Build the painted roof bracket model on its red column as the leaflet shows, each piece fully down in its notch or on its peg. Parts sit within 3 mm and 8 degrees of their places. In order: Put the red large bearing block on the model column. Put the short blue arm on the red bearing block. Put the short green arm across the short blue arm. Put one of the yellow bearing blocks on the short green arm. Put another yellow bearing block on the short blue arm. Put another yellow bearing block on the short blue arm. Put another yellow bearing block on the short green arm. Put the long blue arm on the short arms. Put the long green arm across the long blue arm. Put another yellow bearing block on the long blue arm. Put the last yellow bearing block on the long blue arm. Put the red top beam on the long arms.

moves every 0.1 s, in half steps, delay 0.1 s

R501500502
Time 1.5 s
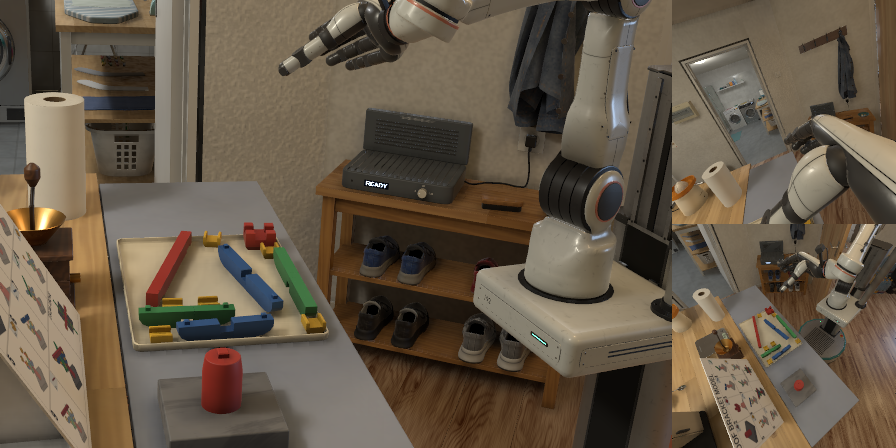C521 R495576638422556529528490595136t521485675i530648677m506649678r482650673l460647646e618543651

Ri499500500m500497500
Ri497500500m500473498r500485502l500497502
Ri494500500m501437479r501441491l502469509
Ri493500499m502423446r502416458l509424494
Rm503443439r503428424l511413455
Rm502476455r501466433l506444432
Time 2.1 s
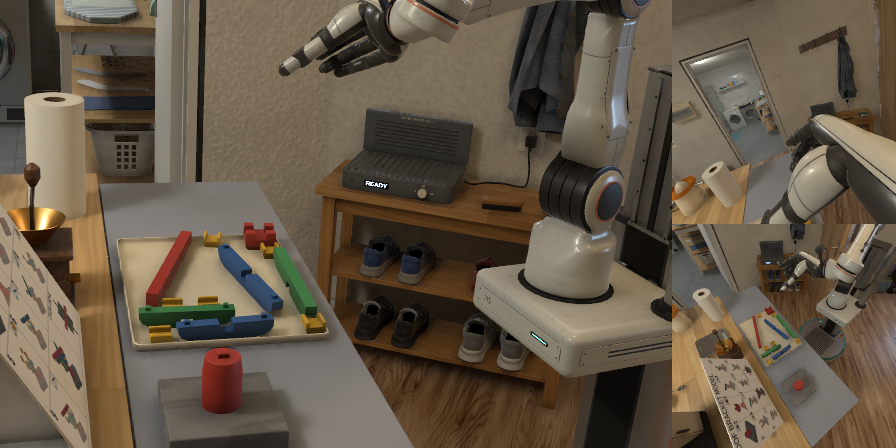C521 R495576638422556529528490595100t521484675i523644678m507567629r484563632l468571640e618543651

Rm501495482r501493464l502483451
Rm500498491r501500491l501500480
Rm500500494r501500497l501502494
B502505500
Rl500501496 B508516500
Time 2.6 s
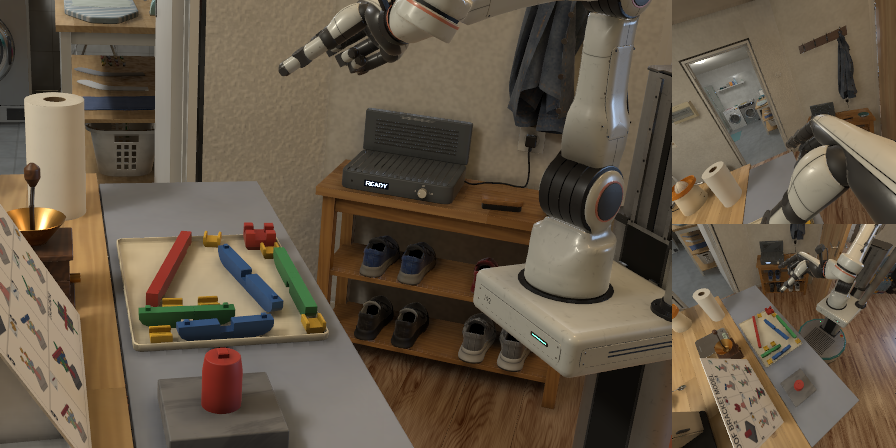C521 R495576638422556529528490595097t521484675i522643678m508562606r486557594l470555587e618543650

R500498497m500500499 B514527500
B516531500
B512525501
hold
hold
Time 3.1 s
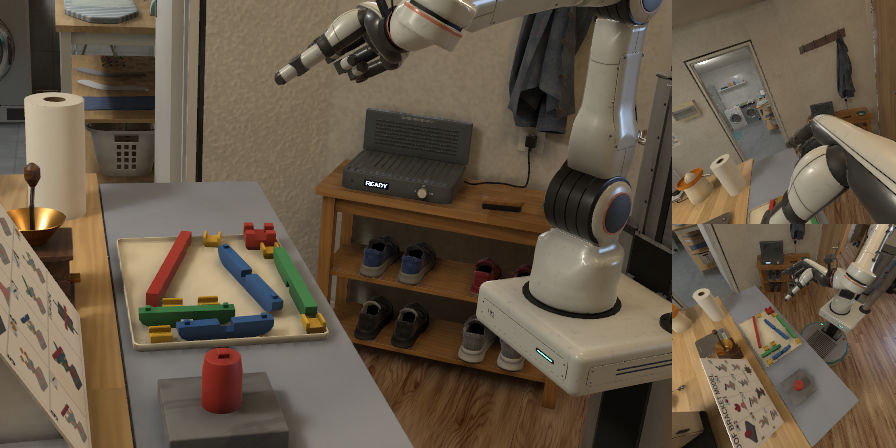C521 R494576622422556529528490595097t521484675i522643678m509562605r486557594l469555585e617543637

hold
hold
hold
hold
hold
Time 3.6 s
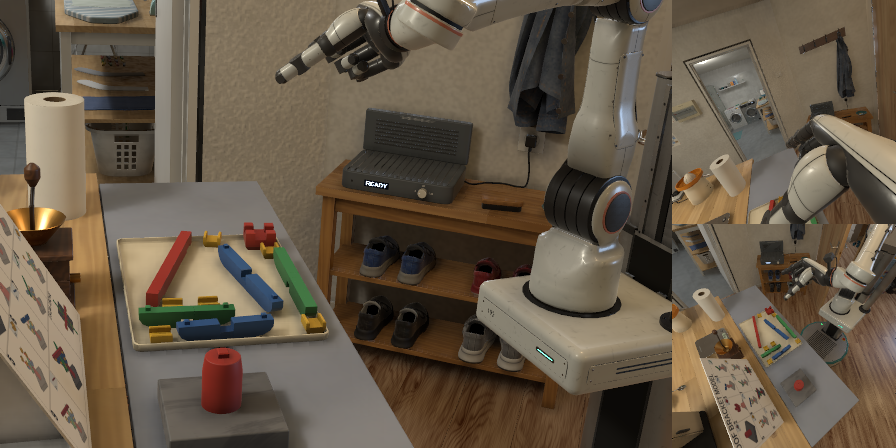C521 R494576624422556529528490595097t521484675i522643678m509562605r486557594l469555585e618543637

R494490518499498498500t500503501i499499500
R487482537497494497500t500509501i499493500
R480488565493488492500t500511501i500491500
R472504584492484488500t500512500i500492499
R469518596493480485500t500512500i500492499
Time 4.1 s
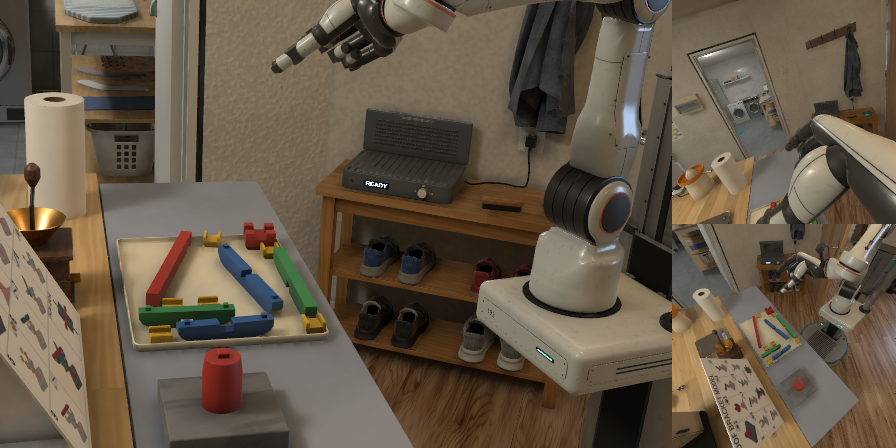C521 R489575636424561521520492598080t522496676i521633678m509562605r486557594l469555585e624543641

R470530594493478485500t500513500i500489500
R472540590493478485500t500513500i500488500
R474546586494480484500t500512500i500488500
R474554580495482485500t500512500i500490500
R475560575497484487500i500495500
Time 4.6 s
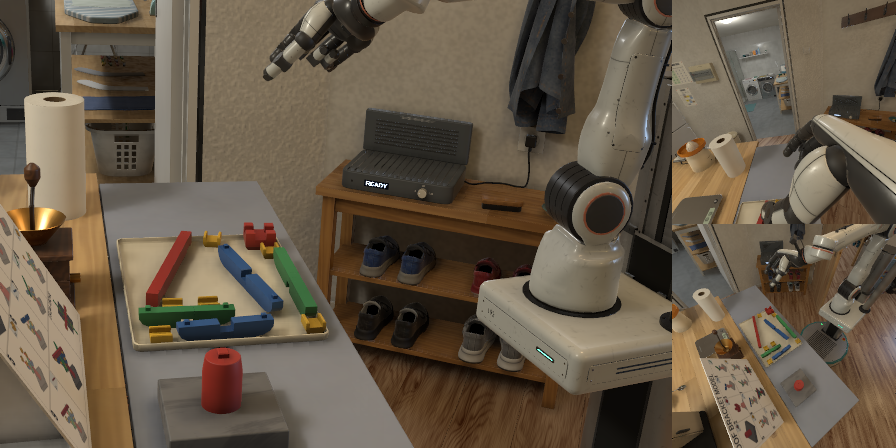C521 R481587658431572502499497600053t522515677i521616678m509562605r486557594l470555585e631544639

R476570571498486489500t500503500i500497500
R481572564498488491500t500498500
R483578557498490491500t500503500i500494500m500500499r500501499l501500499
R486584549499492493500t500502500i500499500m500499500r500501500l501500500
R489590539500494494500t500505500i500496500l500500499
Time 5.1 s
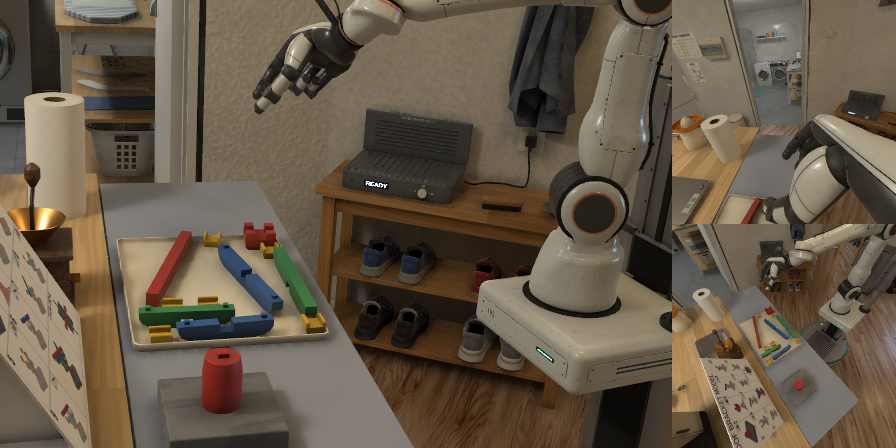C521 R475608674439579491486500599045t522520677i521610678m509562605r486557593l470555584e623543636

R492592531500496497500t499500500i500502500m500500501l500500501
R494592521502498499500i500502500
R499582511t500499500l501500500
R501568504
R501550502
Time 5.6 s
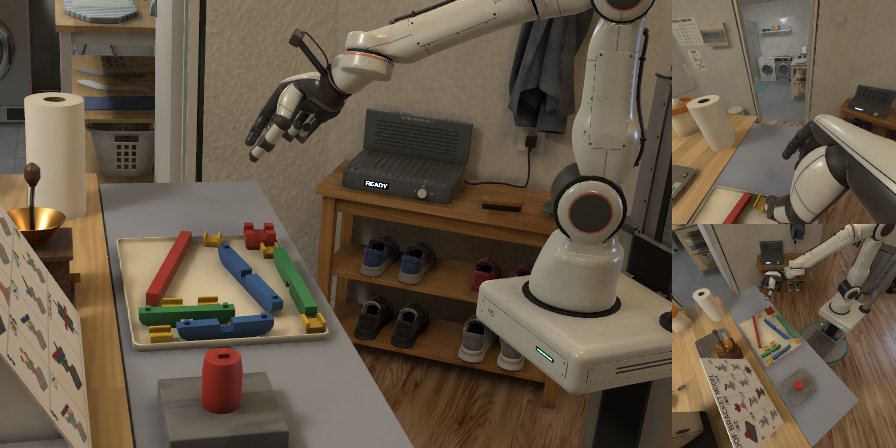C521 R473629679441580490484500599045t521520677i521612678m509562606r486557594l470555585e616543637

R503528500
hold
hold
hold
hold
R502508499e500508500
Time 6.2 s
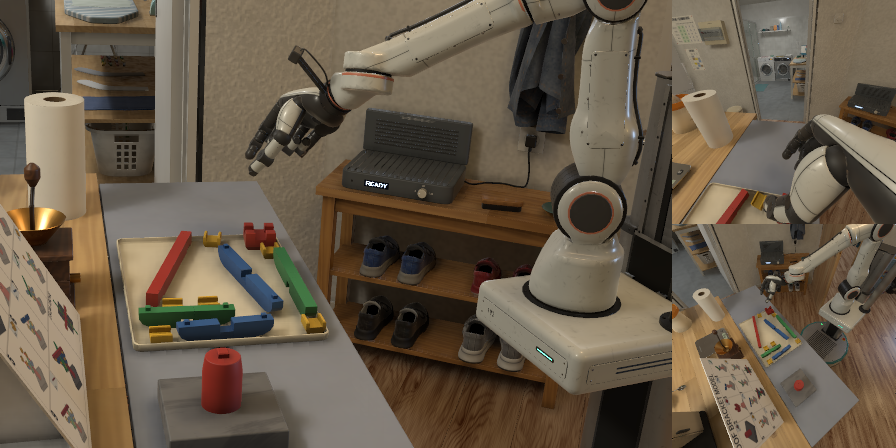C521 R473634679440580491484500599045t521520677i521612678m509562606r486557594l470555585e613543638

R502522499e500524500
R501538502e500538500
R501548502e497544500
R500552500e496544501
R502548499e496542501
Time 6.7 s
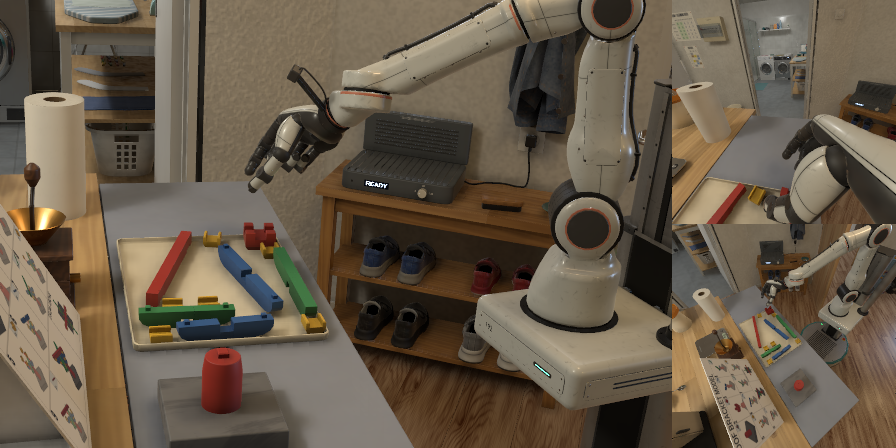C521 R473645679441580491484500599045t521520677i521612678m509562606r486557594l470555585e612552638

R502542499e500540500
R502538499e500540500
R500536500e500540500
R501536502e500540500
R501534502e503540500
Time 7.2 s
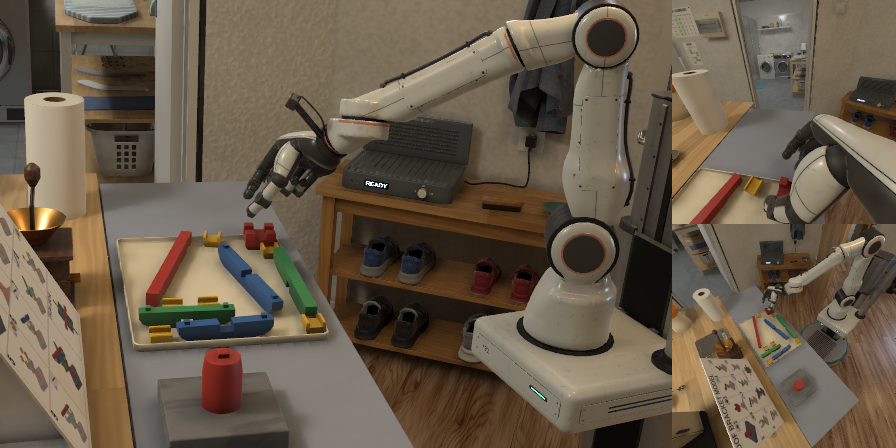C521 R473656679441580491484500599045t521520677i521612678m509562606r486557594l470555585e612563638

R502524499e507538499
hold
hold
R501498502
hold
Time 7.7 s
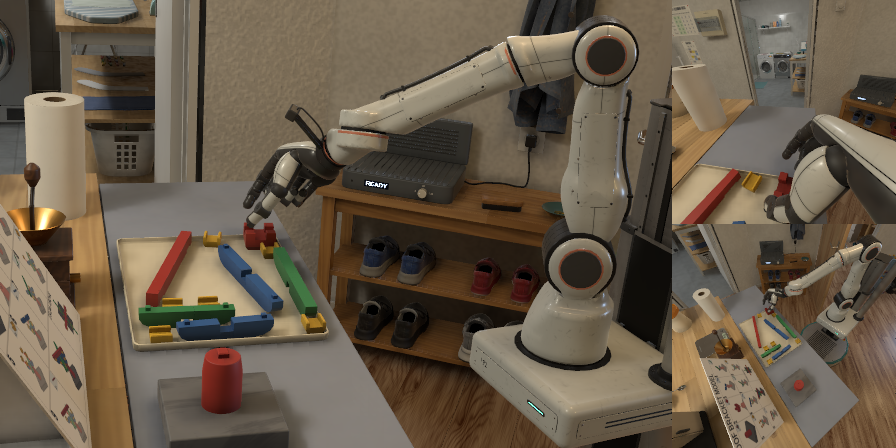C521 R474659679440580491484500599045t521520677i521612678m509562606r486557594l470555585e613568638

hold
R502504493
R504510489
R503518492501498502500
R503522497
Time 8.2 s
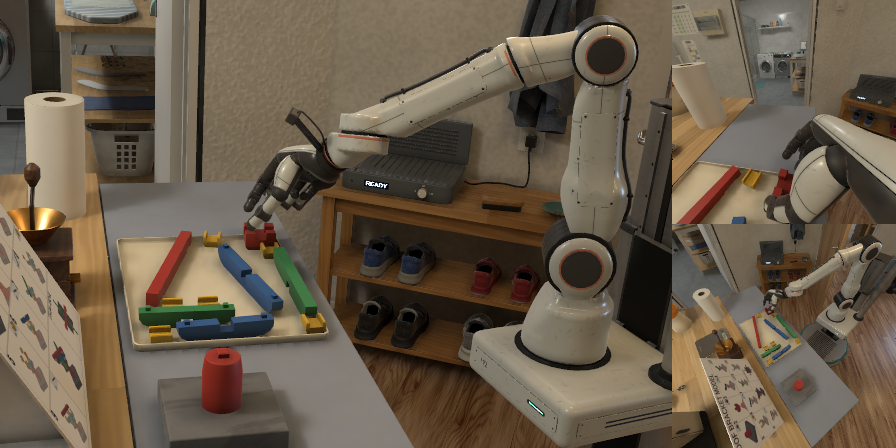C521 R474660677440580491484500599045t521520677i521612678m509562606r486557594l470555585e613568638

R502528499500500500500
R502530499
R502526499
R502518499
hold
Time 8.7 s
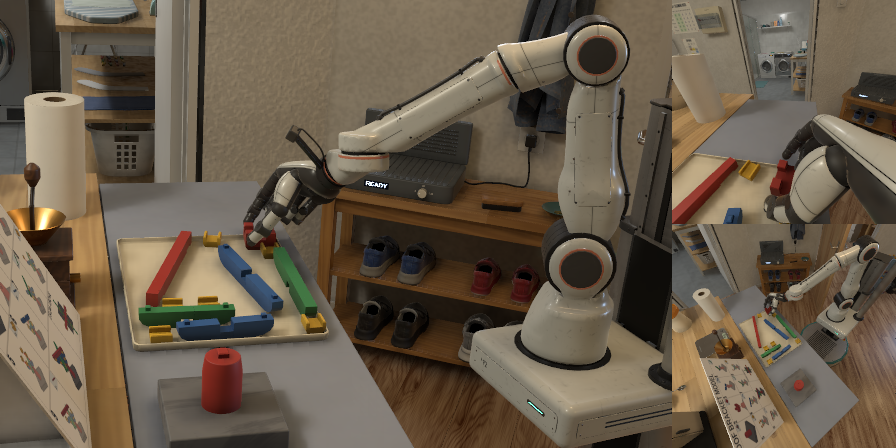C521 R474668677440580491484499599045t521520677i521612678m509562606r486557594l470555585e610568638

R500502500
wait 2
Rt500507500i500494500
Rt500512500i500489500
Rt500513500i500488500
Rt500501500i500499500
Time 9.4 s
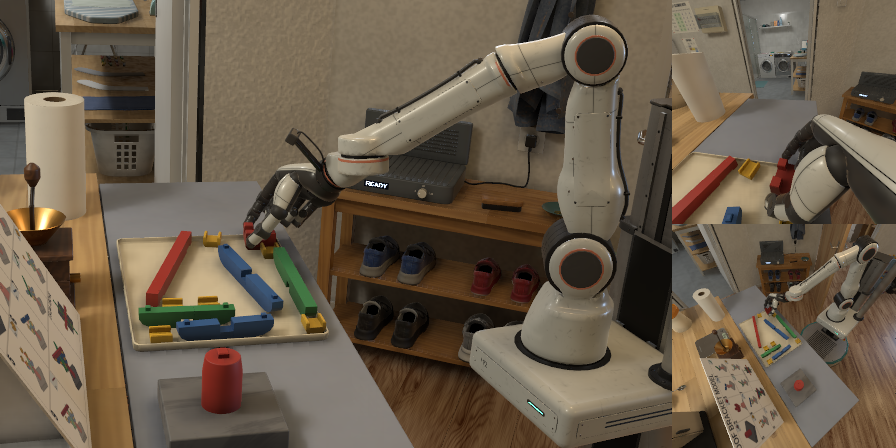C521 R474668677440580491484499599034t521528677i522605678m509562606r486557594l470555585e609568638

Rt500505499i500493499m500500498r500500499l500500499
Rt501514497i502485497m500499495r500500496l500500496
Rt501522495i502477495l501500496
Rm500500495r500500496l501501496
Rt502522495i502477495m500500495r500500496l501501496
Rr500500496
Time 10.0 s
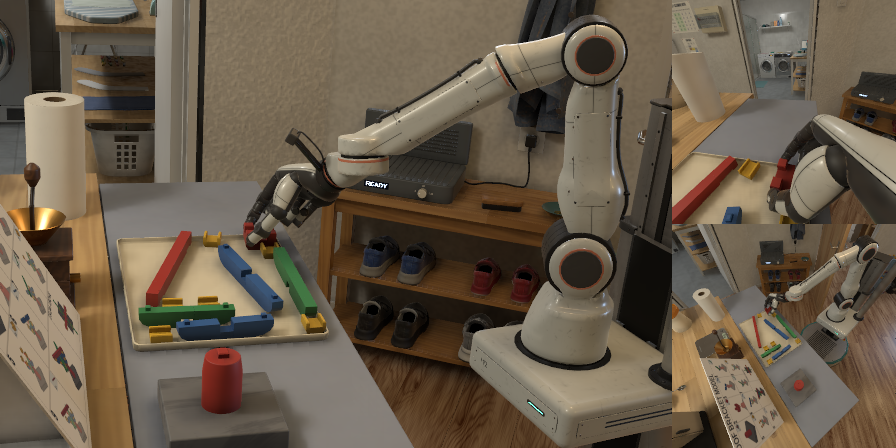C521 R474669677440580491484499599029t521531676i521603678m509561600r486557590l470555581e609568638

Rm500500496r500501496l501501497
Rm500500496r500501496l500501497
hold
Rm500500496r499501496l500501497
hold
